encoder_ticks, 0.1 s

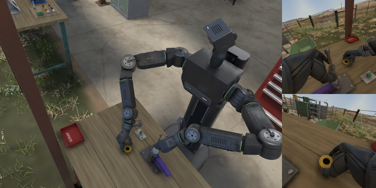R joints 83 39 -114 95 -145 27 -75, 578 -79 816, 0 49 -87, 100 0 0, 24, tips 14 14 104, 14 63 105, 6 38 53, -9 36 47, -18 35 43. L joints 112 48 -118 119 -113 35 -95, 506 66 988, -8 -46 -88, -98 18 0, 22, tips 13 -15 104, 13 -63 105, 5 -36 63, -8 -34 56, -18 -33 50. Torso joints 688. Base. Camera 1005 346 1930, -51 -45 -73, -73 68 9
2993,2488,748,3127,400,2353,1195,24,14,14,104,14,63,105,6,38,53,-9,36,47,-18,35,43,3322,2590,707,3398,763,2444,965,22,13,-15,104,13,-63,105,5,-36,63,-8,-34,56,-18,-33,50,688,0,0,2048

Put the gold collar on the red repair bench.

2987,2486,750,3122,397,2352,1195,8,15,33,100,15,46,101,6,37,54,-9,36,47,-18,35,43,3318,2585,710,3398,757,2446,974,22,13,-15,104,12,-64,105,5,-36,62,-8,-34,56,-18,-33,51,688,0,0,2048
